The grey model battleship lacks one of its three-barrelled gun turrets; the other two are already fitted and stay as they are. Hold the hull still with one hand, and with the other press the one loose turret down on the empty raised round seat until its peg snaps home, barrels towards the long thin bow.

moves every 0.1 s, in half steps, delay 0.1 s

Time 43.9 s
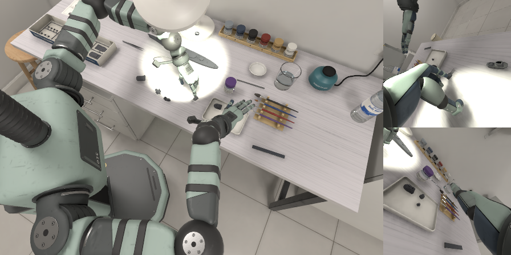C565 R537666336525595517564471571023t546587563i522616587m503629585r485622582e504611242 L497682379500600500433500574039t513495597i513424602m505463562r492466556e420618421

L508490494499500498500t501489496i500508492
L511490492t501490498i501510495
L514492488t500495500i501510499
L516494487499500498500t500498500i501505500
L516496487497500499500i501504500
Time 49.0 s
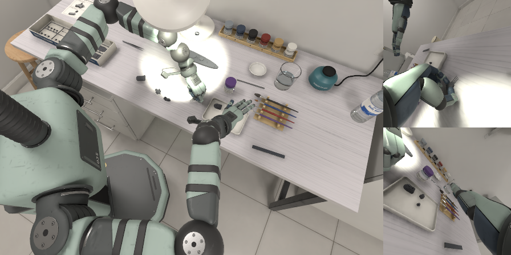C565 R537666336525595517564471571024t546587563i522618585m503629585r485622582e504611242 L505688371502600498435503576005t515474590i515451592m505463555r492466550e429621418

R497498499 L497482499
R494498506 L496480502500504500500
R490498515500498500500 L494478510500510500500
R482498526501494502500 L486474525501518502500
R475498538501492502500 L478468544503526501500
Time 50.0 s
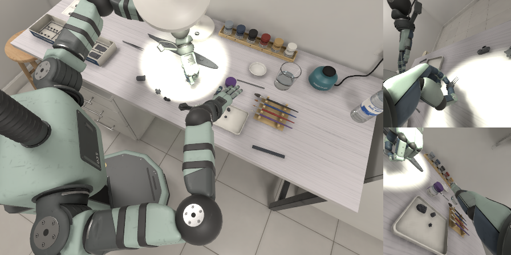C565 R527667352520596520557472577024t546587563i522618585m503629585r485622582e504611255 L497678388501600498462502592005t515474590i515451592m505462553r492465548e425614419

R468512567502488504500e493518558 L464492572503536501500
R471516568502488504500 L464496572502536499500
R471520568502488504500 L466496573502538499500e550456462
R472524567502488504500 L467498574504538500500e552450454
R475526568502488504500 L466498575504536500500e544460458
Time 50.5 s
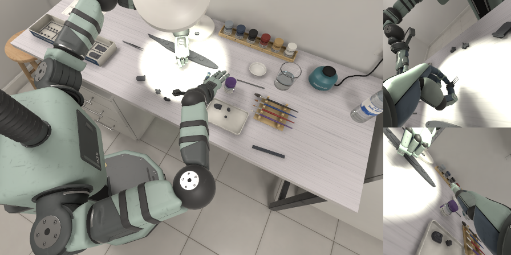C565 R518672373514596523549474583024t546587563i522618584m503629585r485622582e501617274 L488676411501600499498501600005t515474590i515451592m505462553r492465548e434602411

R479530566504488503500 L459500576503536501500e536482469
R481534567504490503500 L458504577503536501500e533502480
R484536563501492502500 L459508576503536501500e529520491
R485538560501494502500 L463510574503536501500e523534501
R489536551501496502500 L465512566503534501500e517542507
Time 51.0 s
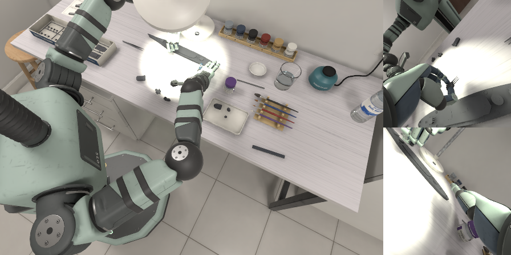C565 R513681391509596525541474587024t546587563i522618584m503629585r485622582e493625290 L478677432501600500531499595005t515474590i515451592m505462553r492465548e441602406

R493528542 L469512557503530501500e511546508
R496518527502498499500 L476510540503522501500e507540510
R497512515i500500499 L485506524503514501500e504530507
R497504504 L493502508
R497500499
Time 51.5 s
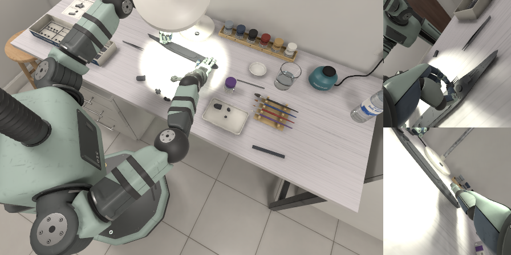C565 R512687400508596526540474588024t546587563i522618585m503629585r485622582e487630298 L473680444500600502550498586005t515474590i515451592m505462553r492465548e443609408

Ri501503496
hold
R498500496
R497504495501500502500
R497508495502500504500
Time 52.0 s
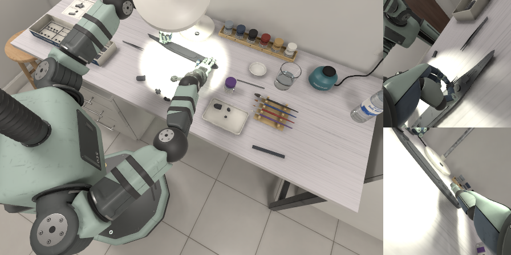C565 R512688400507596526540473588024t546587563i522618585m503629585r485622582e487630298 L473680444500600502550498587005t515474590i515451592m505462553r492465548e443609408

R497512495503500505500 L498500496
R497516495503500505500 L497504499499500498500
R497516495 L497510499
R498514496 L497512499
R498508496 L499510498
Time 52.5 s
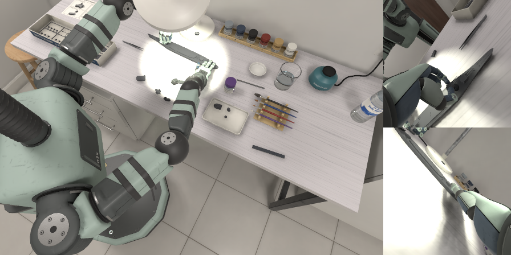C565 R512692400504596527541473587024t546587563i523618584m503629585r485622582e487633298 L473682444501600501550498587005t515474590i515451592m505462553r492465548e443611409

R498504496i500502497m501499501 L498508496e496518509
R498504496i500502497 L498504496
Ri500502496r500499501 Lt500496498i500504498r500499500
L498500496t500499500i500501500
Ri500502496 Lt500501500i500499500r500501500
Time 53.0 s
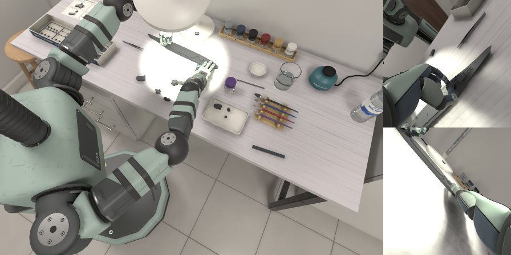C565 R512693400505596528540473587025t546587563i523619583m504629585r485622581e487634297 L473684444501600501550498587005t515474590i515451592m505462553r492464548e442612410

Ri500502496m500499502 Lr500501500
Ri499502496 Lt500501500i500499500
Ri499502496r499498502 Lt500502500i500498500
Ri499502495m501498503 Lt500504500i500497500
Rm501498502 Lt499506500i499492500m500501503r500500503
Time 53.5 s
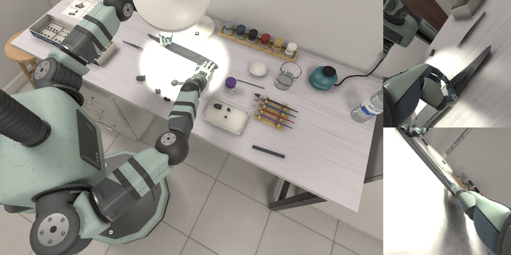C565 R511693400505596528540472587026t546587563i522621581m503630585r485622581e487634297 L472684444501600501550498587009t515477590i515449592m505462553r492465548e442612410

Ri500501497m501499501 Lt499504500m500500505r500501505
Ri501500501m501498502r500498503 Lt499501500m500500505
Ri501500501r500498503 L499496498t500499500m500500505r500501505
Ri501498503m500498502 L499494498m500501504r500500503
Ri500499502m500499501 L498490496m500501503
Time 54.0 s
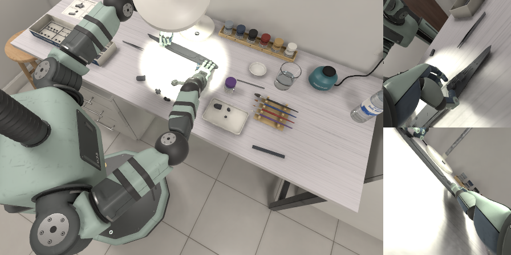C565 R512692400505596528540472587025t546587563i523621580m504629586r485622582e488634297 L473683445501600501550498587015t514480590i514442592m505463560r492467554e442612410

L498482496m500500502r500500501
L498474496e493498504
Ri500500499m500499500 L498472496e491498505
Ri500499500m500499500 L496474497e493498504
Rm500499499 L498482496
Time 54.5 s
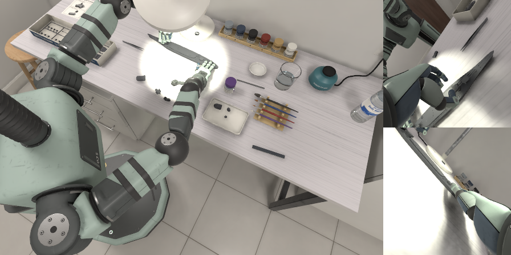C565 R512692400505596528540472587025t546587563i522620583m504629586r485622582e488634297 L473678445501600501550498587015t514480590i514442592m505463562r492467555e440610410

Ri500499500m500499499 L498488496
Ri500501499m500499499r500499501
Ri500502498m500499499
Ri500502497m500500498
Ri500502497m501501497r499499500
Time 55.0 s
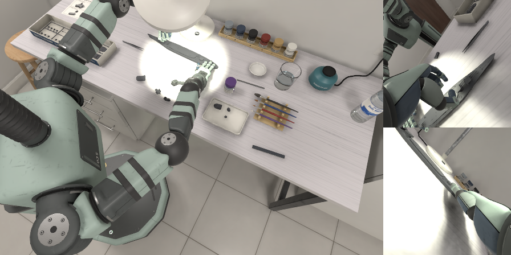C565 R512692400505596528540472587025t546587563i522620583m504629586r485622582e488634297 L473676445501600501550498587015t514480590i514442592m505463562r492467555e440609410

Ri500502497m501501496 Li500499500
Ri500502497 Lt511494502i499491504m500500504r500500501
Ri500501498m500502495r500498502 Lt530479500i500472506m499491527r500501513
Ri500501498m500503494r500500501 Lt540463491i504451498m497455543r497479540
Ri500501498m499499502 Lt532452478i506452490m498418526r494436541
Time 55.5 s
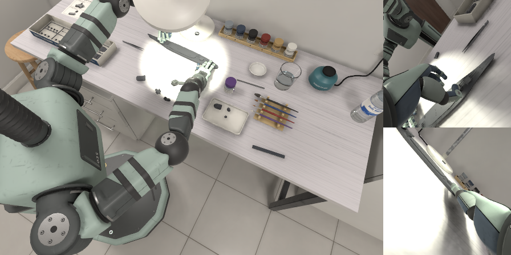C565 R511693400505596528540473587026t546587563i522620583m504631581r485622581e487634297 L473676445501600501550498587016t541464592i514416599m504456589r492467570e440609410

Ri500501497m500497505r500499501 Lt507449470i507465485m500416498r494417518
Ri500501497m500496507r500498503 Lt496465476i506486490r496428488
Ri500501497m500498504 Lt489480487i504495495m501488492r500471487
Ri500501496m500497503r500497503 Lt493496499i499507507m500505504r500493494
Rm500499502r500496503 Lt495511508i493532520m499535516r501519511
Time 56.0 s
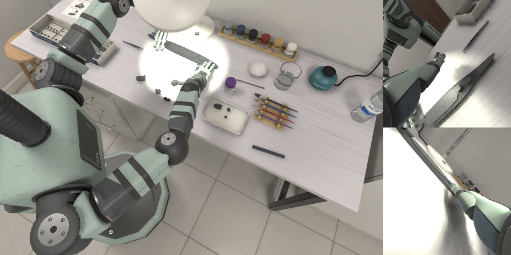C565 R511693400505596528540473587026t546587563i522620582m504629585r485622581e487634297 L473676444501600501550498587021t550414562i522383585m504378593r486384588e440609410

Ri500501497r500496503 Lt491524512i492560523m500572501r503556510
Ri500500501r500498502 Lt482535508i495566514m501578471r505578482
Ri500501501m499500500r500497503 Lt474537498i499550502m502554458r505563461
Ri500499502m499499501 Lt479528495i501525497r503530461
Rr500497503 Lt488516496m501503487r501506480
